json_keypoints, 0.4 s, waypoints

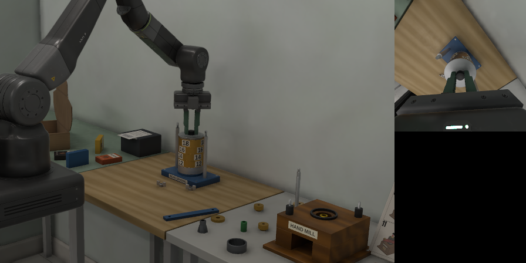R 638 -4 158, 0 0 -100, 79 -62 -1, 19. Base. Camera -674 -1419 658, 66 70 -25, 73 -68 3
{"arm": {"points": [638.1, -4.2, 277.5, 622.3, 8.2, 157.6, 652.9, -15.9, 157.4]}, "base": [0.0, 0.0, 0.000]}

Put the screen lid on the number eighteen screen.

{"arm": {"points": [637.8, -4.5, 272.2, 613.2, 15.0, 152.3, 661.9, -23.3, 152.0]}, "base": [-0.1, -0.1, 0.000]}
